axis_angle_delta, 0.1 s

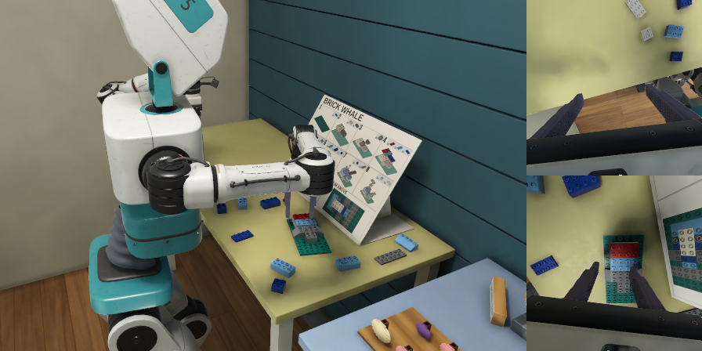R 463 25 849, 0 0 -100, 94 -33 0, 62. L 220 440 973, 0 0 -100, 0 -100 0, 128. Base. Camera -36 -1030 1569, 30 84 -45, 94 -33 1

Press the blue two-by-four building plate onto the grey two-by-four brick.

right position: -5.1 0.6 0.8; rotation: 0.00 0.00 -1.00 15.5; gripper: 2.9
left position: 0.0 0.0 0.0
base: 0.0 0.0 0.0
